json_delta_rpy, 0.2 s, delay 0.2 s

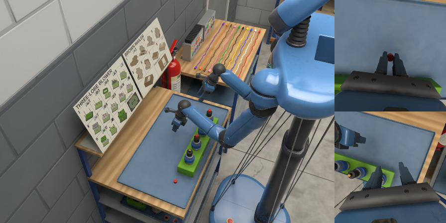R 464 -162 228, 38 19 -90, 46 -89 0, 47. L 547 28 95, 25 -2 -97, -10 -99 0, 19. Base. Camera 41 1214 1557, 30 -63 -71, -91 -41 -2

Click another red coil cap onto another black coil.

{"left": {"position": {"x": -32.2, "y": -8.7, "z": 28.4}, "rotation": {"roll": 0.1, "pitch": 0.1, "yaw": -2.6}, "grip": 0.00}}
